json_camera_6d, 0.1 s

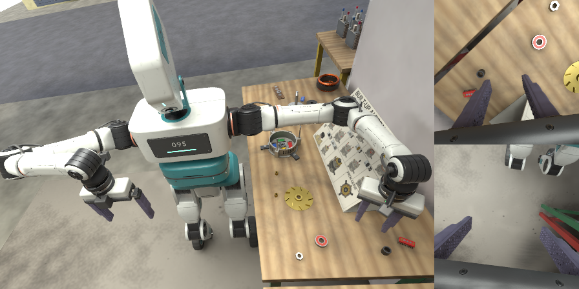R -276 224 741, 16 69 71, 99 -11 -13, 128. L 461 231 697, 15 69 71, -82 -31 48, 58. Base. Camera 887, -16 -69 -71
{"right": {"position": [-0.276, 0.224, 0.741], "rotation": [0.012, -0.718, 0.695, 0.986, -0.106, -0.127], "gripper": 0.128}, "left": {"position": [0.461, 0.231, 0.697], "rotation": [-0.547, 0.658, -0.518, -0.823, -0.309, 0.476], "gripper": 0.058}, "base": [0.000, 0.000, 0.000]}

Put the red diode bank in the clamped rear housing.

{"right": {"position": [-0.276, 0.224, 0.741], "rotation": [0.012, -0.719, 0.695, 0.986, -0.105, -0.126], "gripper": 0.128}, "left": {"position": [0.506, 0.247, 0.707], "rotation": [-0.534, 0.662, -0.525, -0.830, -0.292, 0.475], "gripper": 0.058}, "base": [0.000, 0.000, 0.000]}
